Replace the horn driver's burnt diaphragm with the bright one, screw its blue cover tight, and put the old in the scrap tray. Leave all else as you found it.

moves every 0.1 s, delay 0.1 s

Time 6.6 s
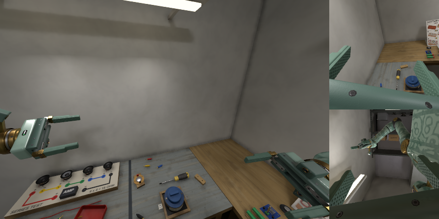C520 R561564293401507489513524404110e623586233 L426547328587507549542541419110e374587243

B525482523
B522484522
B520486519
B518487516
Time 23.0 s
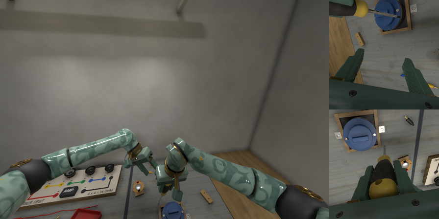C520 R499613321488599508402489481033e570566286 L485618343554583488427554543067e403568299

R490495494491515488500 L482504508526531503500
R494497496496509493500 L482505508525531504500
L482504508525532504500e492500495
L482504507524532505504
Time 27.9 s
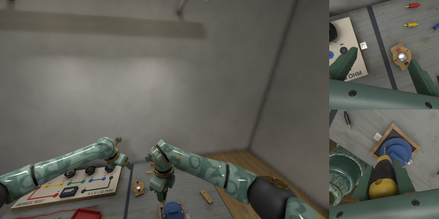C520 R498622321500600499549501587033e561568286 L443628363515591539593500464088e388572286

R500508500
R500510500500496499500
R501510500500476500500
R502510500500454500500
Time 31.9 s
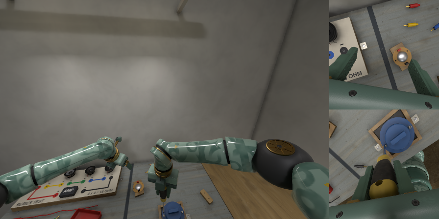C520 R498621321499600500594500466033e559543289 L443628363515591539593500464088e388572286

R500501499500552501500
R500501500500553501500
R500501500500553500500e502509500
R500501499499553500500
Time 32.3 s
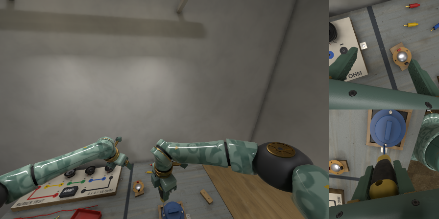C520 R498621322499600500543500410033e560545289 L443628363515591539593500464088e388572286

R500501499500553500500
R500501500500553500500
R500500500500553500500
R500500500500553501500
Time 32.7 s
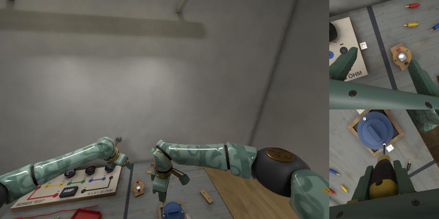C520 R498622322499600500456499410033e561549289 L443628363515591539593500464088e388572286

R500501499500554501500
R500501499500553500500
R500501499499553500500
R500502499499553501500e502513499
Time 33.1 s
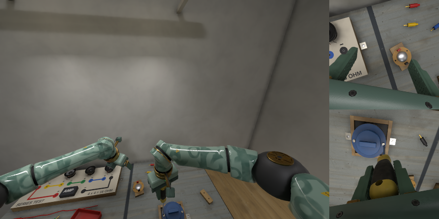C520 R498622322499600501408500460033e561551289 L443628363515591539593500464088e388572286

R500502499499553501500
R500503499499553501500
R499503500500553501500
R499504500500553501500
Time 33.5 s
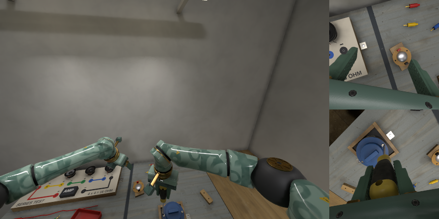C520 R498622322500600500412500547033e561556289 L443628363515591539593500464088e388572286

R499504500500553502500
R499505500500552502500
R499505500500552502500
R499506500500552502500e502520496
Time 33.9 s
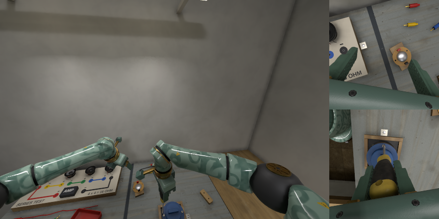C520 R498622322500600500472500596033e561560288 L443628363515591539593500464088e388572286

R498506500500546502500
R499506500500540502500
R500502500500529501500
R500502500501519501500
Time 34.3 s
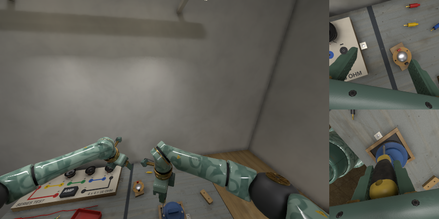C520 R498623322499600500527500596033e562565287 L443628363515591539593500464088e388572286

R499502500501509500500
R499502500500502500500
hold
R500502500
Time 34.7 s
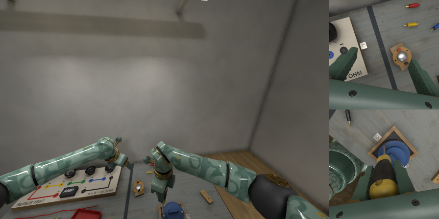C520 R498623322499600500539500592033e561566287 L443628363515591539593500464088e388572286

hold
R500500499
R500498498500500500500
R500499499
R500501499
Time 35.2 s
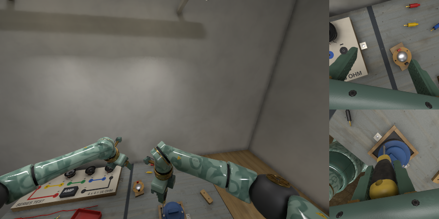C520 R498623321499600500539500592033e562566287 L443628363515591539593500464088e388572286

R500503499
R500505499
R500507500
R500508500499496500500
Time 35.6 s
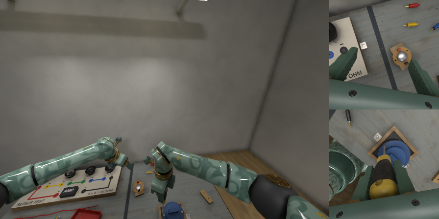C520 R498623322499600500539500592033e561567287 L443628363515591539593500464088e388572287

R501509500499475500500
R501509499500453499500
R501509499500444499500
R501509499500441499500
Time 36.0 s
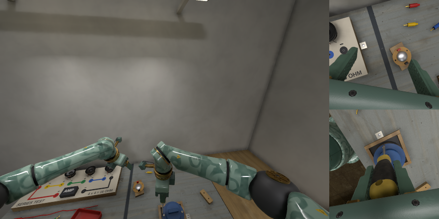C520 R498623322499600501494499600033e562564288 L443628363515591539593500464088e388572287

R501509499499441499500
R501509498499441498500
R501509498500441498500
R502509498500441498500
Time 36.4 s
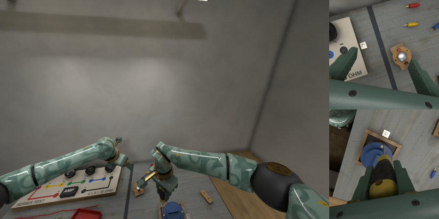C520 R498623322499600502413498550033e562557289 L443628363515591539593500464088e388572287

R502509499499441498500
R503509499499441497500
R503509499500441497500e497497501
R503509499500442497500
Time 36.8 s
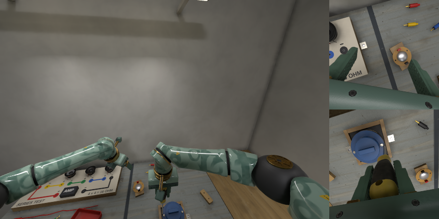C520 R498623322498600502403499476033e562554289 L443628363515591539593500464088e388572287

R504508500500440497500
R504508500500441497500
R504508501501441496500
R504508501502441496500
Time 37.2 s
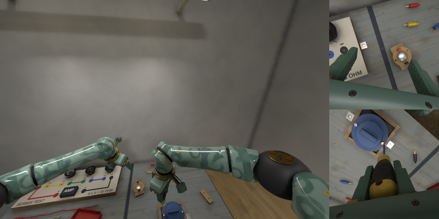C520 R498623322496600501456499410033e562550290 L443628363515591539593500464088e388572287

R504508501502441496500
R504508502502441496500
R504508502502441497500
R503508502503441497500
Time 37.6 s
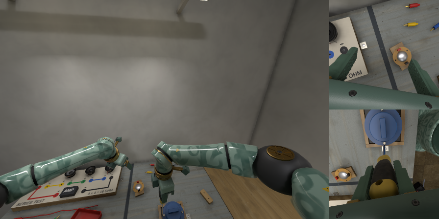C520 R498623321497600500541501409033e561547290 L443628363515591539593500464088e388572287

R503508502503441497500
R503508503503442498500
R502508503502441498500
R502508502502445498500
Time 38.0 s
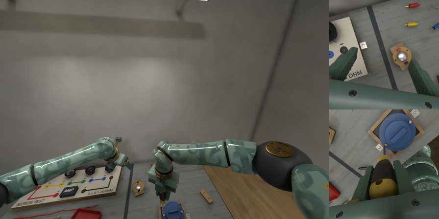C520 R498623322497600499599503483033e559544290 L443628363515591539593500464088e388572287

R502508502502465498500
hold
hold
R502508502502499499500
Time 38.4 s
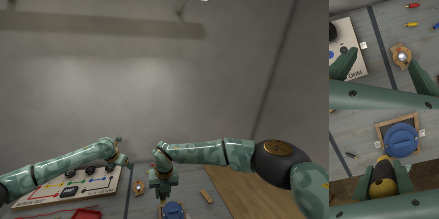C520 R498623322497600499599503514033e558543290 L443628363515591539593500464088e388572287

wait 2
R502505502
R502501502
R502497502
R502493501501501499500
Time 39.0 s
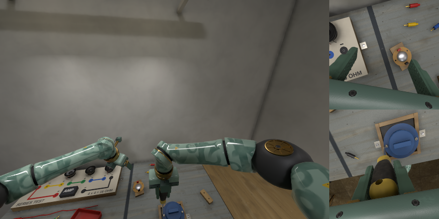C520 R498623321497600500599503514033e559542289 L443628363515591539593500464088e388572286

R501493499500506499500
R500497499500513499500
R499500500500524500500e501505500
R500500500500534500500
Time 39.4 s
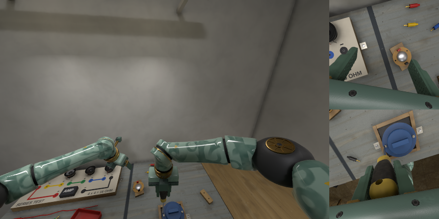C520 R498621322499600500600501500033e559541289 L443628363515591539593500464088e388572286

R501500500500544500500
R501500499499550500500
R500500500499553501500
R500500500500554501500
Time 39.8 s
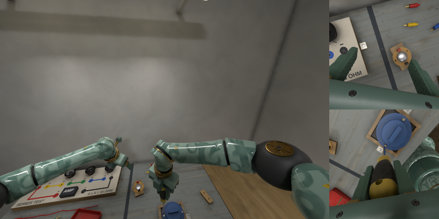C520 R498622322499600500578500437033e559544289 L443628363515591539593500464088e388572286

R500501499500554500500
R500501499500553500500
R500500499500553500500
R500500500500554500500
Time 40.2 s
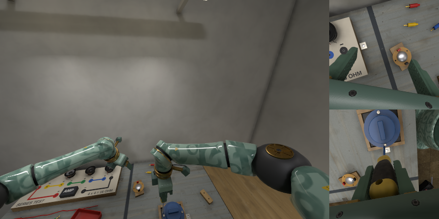C520 R498622322499600500499500400033e560546289 L443628363515591539593500464088e388572286

R500500500500554500500e502510500
R500500499500554500500
R500501499500554500500
R500501499500553500500
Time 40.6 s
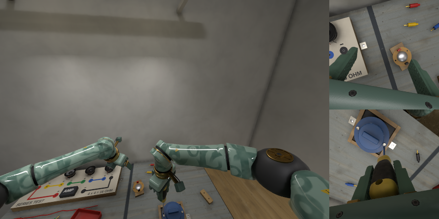C520 R498622322500600500426500433033e561549289 L443628363515591539593500464088e388572286

R500501499500552500500
R501502500500553501500
R501502500500553501500
R500502500500553500500
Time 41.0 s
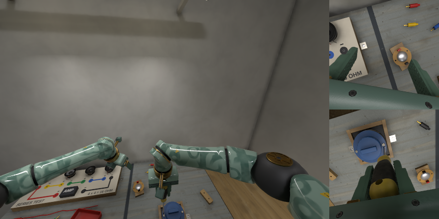C520 R499622322500600500400500506033e561552289 L443628363515591539593500464088e388572286

R500502500500554500500
R500503499500553501500
R500503499501553501500
R500503499501554501500
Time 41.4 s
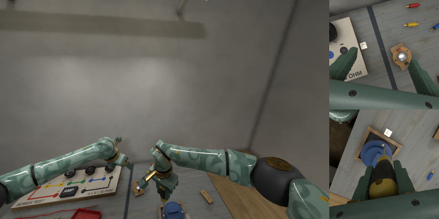C520 R499622322501600500428500569033e561555289 L443628363515591539593500464088e388572286

R500504500500553501500e501516498
R500504500500552501500e499517498
R500504500500547501500
R501504500500540501500
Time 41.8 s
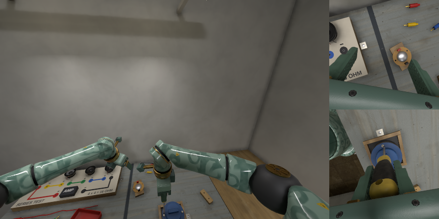C520 R499622322501600501498500600033e561560288 L443628363515591539593500464088e388572286

R500505499500529501500
R500505499500519500500
R500505499500509500500
hold
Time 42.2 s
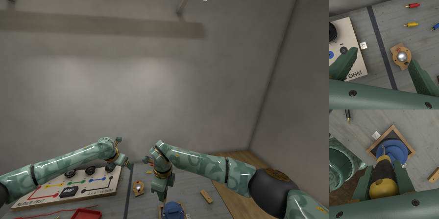C520 R499622322501600501536499593033e561563288 L443628363515591539593500464088e388572286

hold
R500504499499499501500
R500505498498499502500
hold
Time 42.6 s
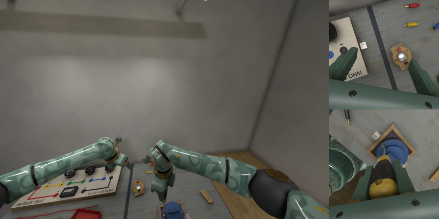C520 R499622322501600500537500593033e561563288 L443628363515591539593500464088e388572286

R499507497
R499509497
R499512497
R499514498
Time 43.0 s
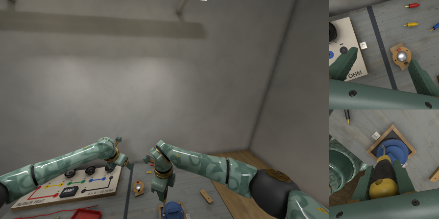C520 R499622322501600501537499593033e562563288 L443628363515591539593500464088e388572287

R499516498497495501500
R499516498497475501500
R500516497498454501500
R500516497498443501500
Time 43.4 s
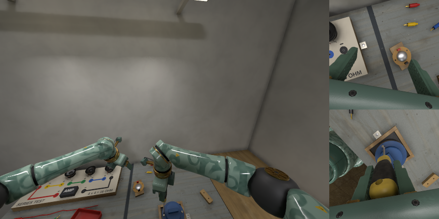C520 R498622323501600501514499599033e561562288 L443628363515591539593500464088e388572287

R501516498497441501500
R501516498497441500500
R501516498498440500500
R502516498499441499500
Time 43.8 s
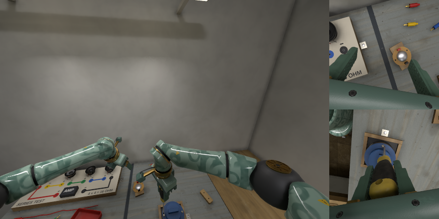C520 R498622322500600500426500567033e561556289 L443628363515591539593500464088e388572287

R502516499499440499500
R502516500499441499500
R503516500500441499500
R503516500501441499500
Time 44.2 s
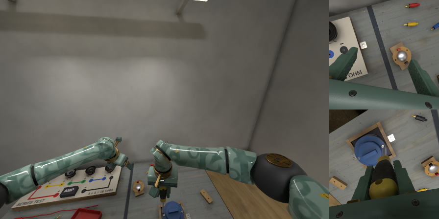C520 R498622322499600499400499497033e561553290 L443628363515591540593500464088e388572287

R503516501501440499500
R502516502501440499500e498503500
R502516503501441499500
R502516503502441499500
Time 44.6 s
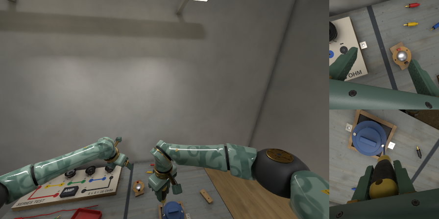C520 R498622322499600499447499415033e560549290 L443628363515591540593500464088e388572287

R502516502502440500500
R502516502502440500500
R502516503502440500500
R501515503503441500500
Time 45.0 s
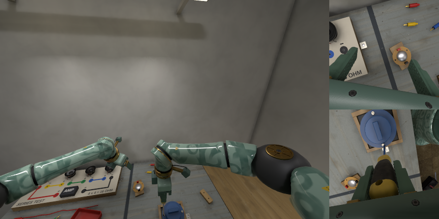C520 R498622322499600498521498402033e560546290 L443628363515591540593501464088e388572287

R501515503503441500500
R501515504503440500500
R501515504503441501500
R500515504503440502500
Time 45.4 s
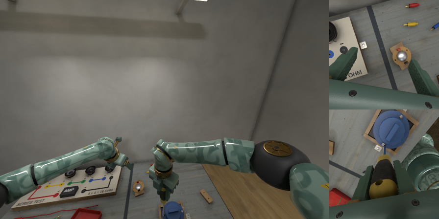C520 R498622321500600497588499453033e558544290 L443628363515591540593501464088e388572287

R500515504503444502500
R499515504503465502500
R499515503502486501500
hold
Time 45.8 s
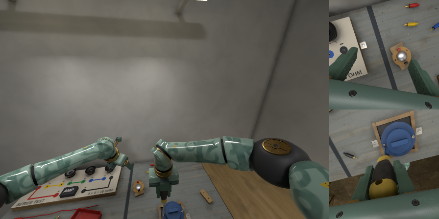C520 R499622322500600498599500513033e557542290 L443628363515591540593501464088e388572287

hold
R500512502502499502500
R500508502
R500504502
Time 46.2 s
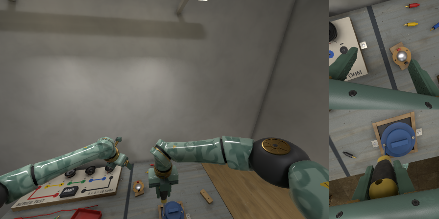C520 R499622321500600498599500514033e557542290 L443628363515591539593500464088e388572287

R500500502502500502500
R500499501502505502500
R500499499500513500500
R500500499500524500500
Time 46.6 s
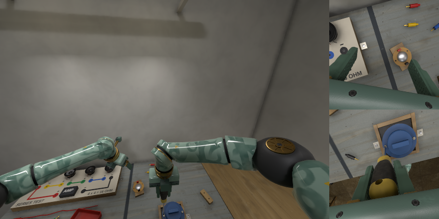C520 R499622321499600499600501505033e558541289 L443628363515591539593500464088e388572286

R500500500500535500500
R500500500499544500500e503507500
R500500500499550500500
R500501500500552500500
